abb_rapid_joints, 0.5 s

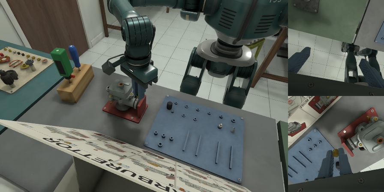R joints 99 48 -94 88 -84 93 -114, 515 -269 168, 1 0 -100, -44 -90 0, 13. L joints 140 77 -108 114 -66 114 -140, 331 366 308, 0 0 -100, 0 -100 0, 110. Torso joints 354. Base. Camera 861 -113 563, -63 -25 -73, -37 93 0
T_ROB_R: MoveAbsJ [99.4,47.8,-94.2,87.6,-83.9,92.7,-114.3], vmax, fine, tool0;
T_ROB_R: g_MoveTo 12.8;
T_ROB_L: MoveAbsJ [140.3,76.9,-108.0,113.6,-66.3,113.7,-139.9], vmax, fine, tool0;
T_ROB_L: g_MoveTo 110.0;
Set_torso [354.1];
Set_base [0.0,0.0,0.0];

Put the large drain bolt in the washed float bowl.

T_ROB_R: MoveAbsJ [100.0,63.7,-92.4,95.5,-84.7,96.2,-146.5], vmax, fine, tool0;
T_ROB_R: g_MoveTo 0.2;
T_ROB_L: MoveAbsJ [140.3,76.9,-108.0,113.6,-66.4,113.7,-140.0], vmax, fine, tool0;
